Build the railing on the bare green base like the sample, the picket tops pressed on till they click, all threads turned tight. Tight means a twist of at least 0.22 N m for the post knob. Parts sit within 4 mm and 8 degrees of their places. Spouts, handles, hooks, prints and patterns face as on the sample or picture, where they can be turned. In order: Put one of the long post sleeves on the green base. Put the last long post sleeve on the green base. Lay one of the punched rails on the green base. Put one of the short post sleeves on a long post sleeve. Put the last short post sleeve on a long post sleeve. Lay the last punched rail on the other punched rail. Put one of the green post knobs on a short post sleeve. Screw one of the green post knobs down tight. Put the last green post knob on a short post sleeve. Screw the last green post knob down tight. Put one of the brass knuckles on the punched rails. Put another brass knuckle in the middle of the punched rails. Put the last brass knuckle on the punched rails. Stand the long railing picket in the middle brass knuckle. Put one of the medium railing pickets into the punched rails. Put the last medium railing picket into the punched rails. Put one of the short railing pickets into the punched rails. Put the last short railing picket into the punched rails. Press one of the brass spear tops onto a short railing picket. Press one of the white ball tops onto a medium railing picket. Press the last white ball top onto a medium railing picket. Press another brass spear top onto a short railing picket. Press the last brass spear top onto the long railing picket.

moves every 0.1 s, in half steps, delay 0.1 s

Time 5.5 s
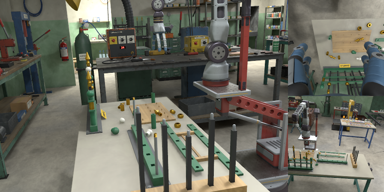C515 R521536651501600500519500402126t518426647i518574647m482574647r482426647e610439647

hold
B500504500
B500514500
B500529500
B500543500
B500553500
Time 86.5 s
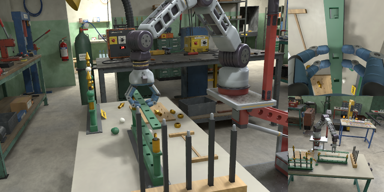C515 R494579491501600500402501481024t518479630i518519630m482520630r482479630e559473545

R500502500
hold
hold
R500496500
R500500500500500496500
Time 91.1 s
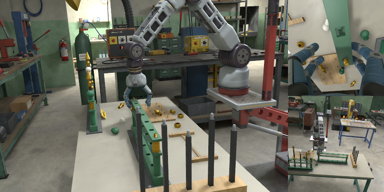C515 R488591547505599511400505502068t518454647i518538647m482538646r482463646e553466568

R488522620511516500500t500509500i500502500m500505500
R488522620510516502500t500505500i500502500
R488522620512514503500t500505500
R488522620510512502500t500508498i500484497m500484498r500514497
R489524618508510501500t500501500i500498500m500499500r500501500
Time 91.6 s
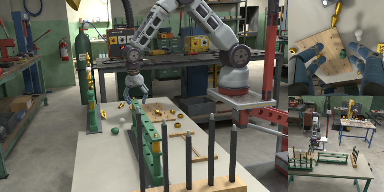C515 R486597581506598520401503517057t518465647i518537647m482542647r482466646e548467581

R488524611508508501500t500499500i500498500m500498500r500498500
R490528595506506500500t500497501m500500501
R494536558m500497500
R497540523i500501500
R499526504
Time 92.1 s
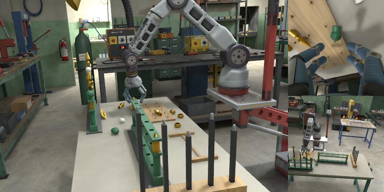C515 R483605607508597524403502524050t518466647i518533646m482535647r482467646e542472593

R500508500
hold
hold
R501516498500502500500
R500532500500504500500
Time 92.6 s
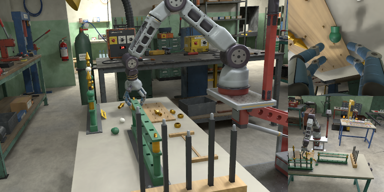C515 R483608608507597524403501524051t518466647i518533646m482534647r482467646e540473593

R500540500500504500500
R500536500
R500534500
R500528500
R500518500
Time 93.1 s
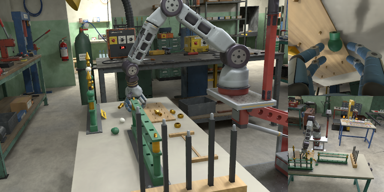C515 R484618608508597524403501526051t518466647i518533646m482534647r482467646e535479593

hold
hold
Rt500502500i500499500m500498500r500501500
Rt500505500i500495500m500495500r500504500
R500500500500502500500t500505500
Rt500505500i500495500m500495500r500504500
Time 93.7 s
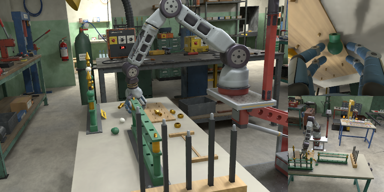C515 R484620608508597524403501526046t518469647i518531646m482531647r482469646e534480593

Rt500505500i500495500m500495500r500504500
Rt500505500i500495500m500495500r500504500
Rt500505500i500495500m500495500r500504500
Rt500505500i500496500m500495500r500504500
Rt500505500i500501500m500495500r500504501
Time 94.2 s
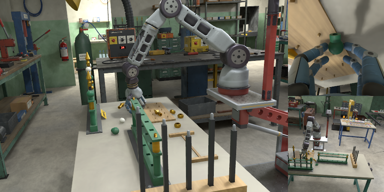C515 R484620608508597524404501527033t518476647i518525647m482524647r482474646e534481593

Rt500500499m500495500r500504501
Rm500495500r500504501
Rt500499500m500495500r500505500
Rm500495500r500506500
Rt500499500m500495500r500506499
